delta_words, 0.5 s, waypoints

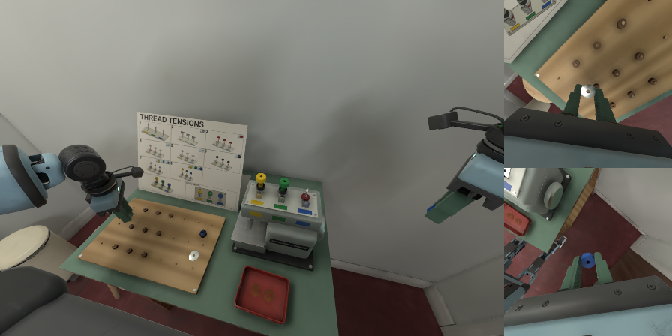R 334 254 174, 0 100 1, 82 0 58, 25. L -394 459 300, 0 100 -1, 41 0 -91, 25. Base. Head 13 41. Camera 505, 0 66 75, 100 0 0

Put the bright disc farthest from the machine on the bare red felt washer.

R right 0 close 6 L right 163 up 93 near 9 ccw 17 close 3 B500500500 E499500
